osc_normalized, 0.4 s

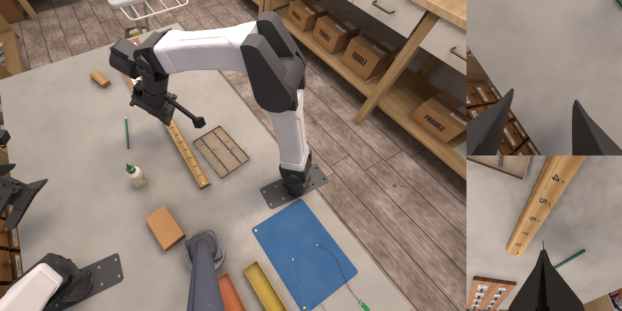R 360 -32 89, 25 24 -94, -71 71 0, 0. L 320 315 129, 54 -7 -84, -67 -64 -38, 75. Camera -100 -28 628, 45 -21 -87, -42 -91 0

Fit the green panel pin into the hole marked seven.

[0.189, 0.004, -0.099, -0.027, 0.034, -0.068, 1.00, 0.000, 0.000, 0.000, 0.000, 0.000, 0.000, -1.00]
